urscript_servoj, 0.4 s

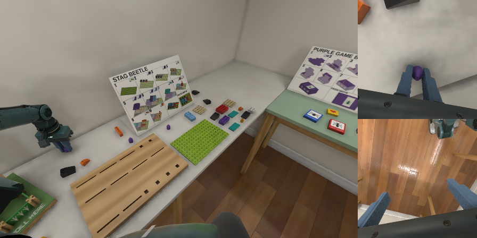R joints 38 111 -32 133 -73 84 -150, 271 -388 281, 1 1 -100, 0 100 1, 110. L joints 69 70 -104 52 107 -59 0, 397 629 16, 1 0 -100, -38 93 0, 19. Torso joints 407. Base. Camera 110 23 582, 72 20 -66, 27 -96 0
servoj([0.6684, 1.9424, -0.5634, 2.3243, -1.2658, 1.4610, -2.6214]) # right
rq_move(0) # right
servoj([1.2057, 1.2299, -1.8223, 0.9132, 1.8678, -1.0260, 0.0004]) # left
rq_move(212) # left
set_torso([0.407])
set_base([0.000, 0.000, 0.0000])

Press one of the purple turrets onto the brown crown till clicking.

servoj([1.4008, 1.3865, -1.7489, 1.1202, 1.7014, -1.2421, 0.1000]) # left
rq_move(255) # left
set_base([0.000, 0.000, 0.0001])
